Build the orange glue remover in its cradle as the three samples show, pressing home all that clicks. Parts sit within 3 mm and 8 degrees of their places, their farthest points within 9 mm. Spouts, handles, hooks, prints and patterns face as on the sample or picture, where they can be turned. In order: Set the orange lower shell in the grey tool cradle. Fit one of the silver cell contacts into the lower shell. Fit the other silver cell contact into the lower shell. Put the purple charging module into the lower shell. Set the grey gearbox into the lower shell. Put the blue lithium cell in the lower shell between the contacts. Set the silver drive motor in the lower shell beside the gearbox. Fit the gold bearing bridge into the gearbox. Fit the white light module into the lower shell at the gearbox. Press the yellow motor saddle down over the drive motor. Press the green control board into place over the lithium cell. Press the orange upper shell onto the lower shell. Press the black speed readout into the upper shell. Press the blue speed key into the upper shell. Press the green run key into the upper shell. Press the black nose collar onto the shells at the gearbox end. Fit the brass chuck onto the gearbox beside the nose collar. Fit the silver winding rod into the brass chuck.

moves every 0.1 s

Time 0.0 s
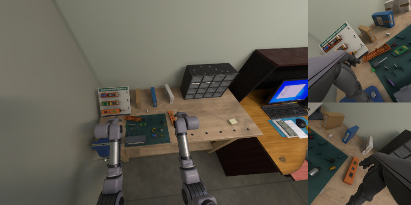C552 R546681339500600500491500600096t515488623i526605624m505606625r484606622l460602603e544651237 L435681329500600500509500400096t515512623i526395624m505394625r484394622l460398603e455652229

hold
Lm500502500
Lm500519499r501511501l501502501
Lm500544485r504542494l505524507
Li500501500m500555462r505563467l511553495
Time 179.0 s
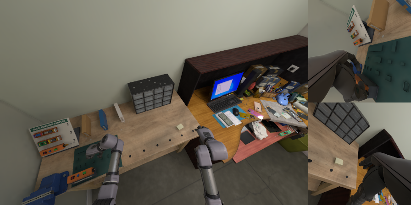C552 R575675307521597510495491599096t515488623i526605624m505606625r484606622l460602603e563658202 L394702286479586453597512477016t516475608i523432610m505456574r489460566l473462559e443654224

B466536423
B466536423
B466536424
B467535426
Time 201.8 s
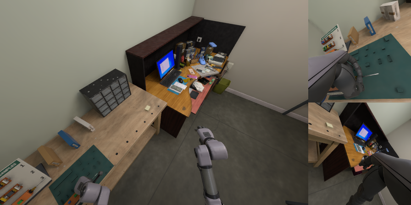C552 R577675311521597510493491599096t515488623i526605624m505606625r484606622l460602603e567658207 L393717253494600503597506475000t516462608i521450610m505456565r488458558l472461552e438652167

L499501498
hold
L499500498
hold
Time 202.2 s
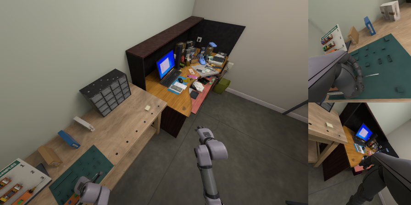C552 R577675311521597510493491599096t515488623i526605624m505606625r484606622l460602603e567658207 L393717253494600503597506475000t516462608i521450610m505456565r488458558l472461552e438652167

hold
L498500497
L498501496
L498501496
L498500496500500500500
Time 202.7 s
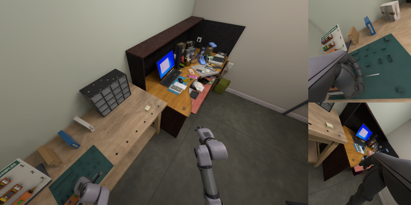C552 R577675311521597511493491599096t515488623i526605624m505606625r484606622l460602603e567658207 L393717252494600503597506475000t517462609i521451610m505456565r488458558l472461552e438652166

hold
L498501497
hold
hold
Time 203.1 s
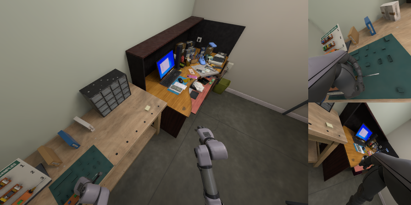C552 R577675311521597511493491599096t515488623i526605624m505606625r484606622l460602603e567658207 L393717252494600503597506475000t517462608i521450610m505456565r488458558l472461552e438652166

Lt500496499
L500500499t500498499i500502498
L500500500t500501500i500499500
L500500500
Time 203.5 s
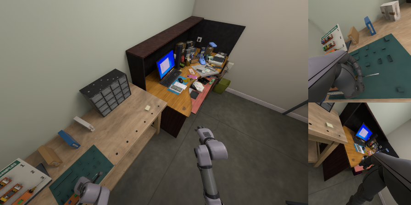C552 R577675311521597510493491599096t515488623i526605624m505606625r484606622l460602603e567658207 L393717252494600503597506475000t517462608i521450610m505456565r488458558l472461552e438652167

hold
Lt500502500i500499500
L500498501t500502500i500498500
L499491501t500506500i501493500m500500502r500501502l500501502
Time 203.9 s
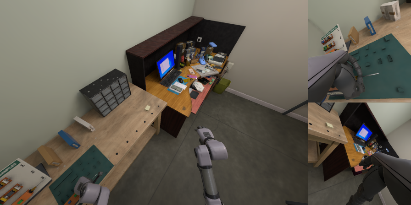C552 R577675311521597510493491599096t515488623i526605624m505606625r484606622l460602603e567658207 L393716252494600503597506475000t517464608i521449610m505456565r488458558l472461552e438652167

L497482502t499508500i501489500m500501505r500501505l500501504
L490475506t499511502i501487500m500501507r500501506l500501505
L483470511t499511500i501489500m500500506r500501505l500501505
L479468514t500506500m500500504r500501503
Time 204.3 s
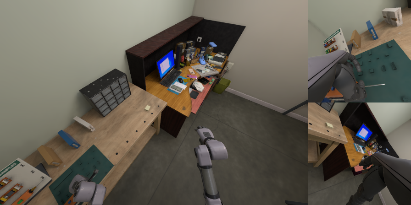C552 R577675311521597510493491599096t515488623i526605624m505606625r484606622l460602603e567658207 L389706255494600503597506475015t516475609i523435610m505457572r489460564l473462557e432651167

L479469514t500502499r500500502
L481474512t500499500m500500501l500500501
L486482509t500498500m500500501r500500501
L493491504
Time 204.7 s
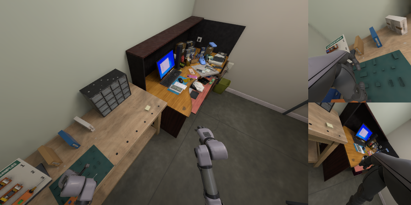C552 R577675311521597510493491599096t515488623i526605624m505606625r484606622l460602603e567658207 L381695260494600503597506475018t516477609i523432610m505457574r489460566l473463559e420649171

hold
hold
hold
hold
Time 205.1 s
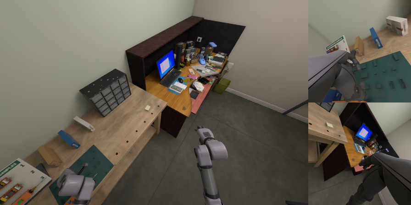C552 R577675311521597510493491599096t515488623i526605624m505606625r484606622l460602603e567658207 L380694260494600503597506475017t516476609i523432610m505457574r489460566l473462559e419649171

hold
hold
hold
hold
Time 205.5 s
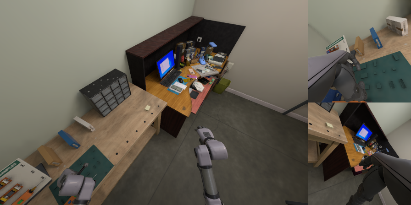C552 R577675311521597510493491599096t515488623i526605624m505606625r484606622l460602603e567658207 L380694260494600503597506475017t516476609i523432610m505457574r489460566l473462559e419649171

hold
hold
hold
hold
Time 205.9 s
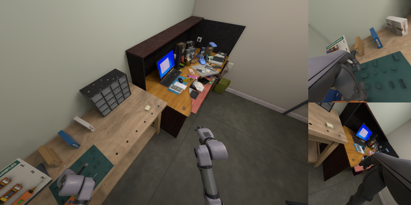C552 R577675311521597510493491599096t515488623i526605624m505606625r484606622l460602603e567658207 L380694260494600503597506475017t516476609i523432610m505457574r489460566l473462559e419649171

done
